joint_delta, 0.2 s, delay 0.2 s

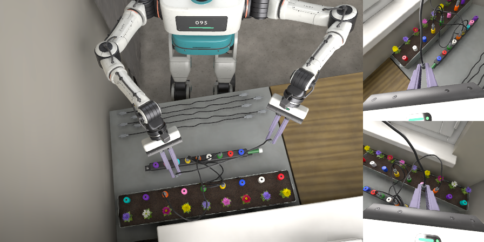R joints 104 22 -93 63 88 -56 17, 731 -76 988, 61 30 -73, 46 -89 2, 14. L joints 125 61 -115 101 97 -57 10, 584 279 966, 55 -24 -80, -48 -88 -7, 14. Torso joints 242. Base. Camera 919 28 2081, -33 -8 -94, -5 100 -6

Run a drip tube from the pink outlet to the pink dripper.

R424421505369484573460486 L489526480510467602553486 B500500500
